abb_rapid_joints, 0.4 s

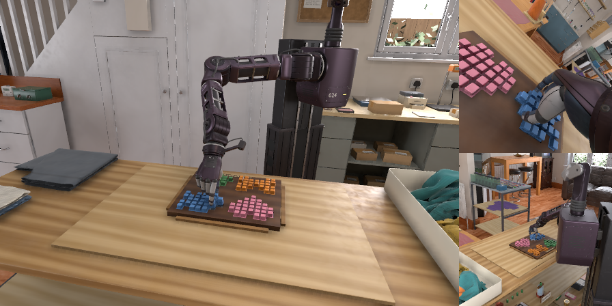R joints 93 108 -125 93 58 -26 44, 292 -591 49, 0 1 -100, 82 -58 0, 30, tips 13 9 105, 12 66 105, 5 38 53, -9 35 47, -18 35 43. Torso joints 698. Base. Camera 913 -838 444, -84 40 -36, 41 91 3
MoveAbsJ [92.8,107.9,-124.9,92.7,58.3,-25.6,44.1], vmax, fine, tool0;
g_MoveTo 29.8;
Set_thumb [12.5,9.4,104.5];
Set_index [12.4,66.0,105.4];
Set_middle [5.3,37.8,53.0];
Set_ring [-8.8,35.3,47.3];
Set_little [-18.5,35.5,42.7];
Set_torso [697.8];
Set_base [0.0,0.0,0.0];

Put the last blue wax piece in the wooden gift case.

MoveAbsJ [93.7,106.6,-128.1,91.5,56.0,-23.5,47.0], vmax, fine, tool0;
g_MoveTo 14.6;
Set_thumb [12.8,22.5,102.8];
Set_index [13.7,52.6,103.4];
Set_middle [5.3,37.8,52.9];
Set_ring [-9.0,35.5,47.3];
Set_little [-18.1,35.5,42.5];
Set_base [-0.1,-0.2,0.0];
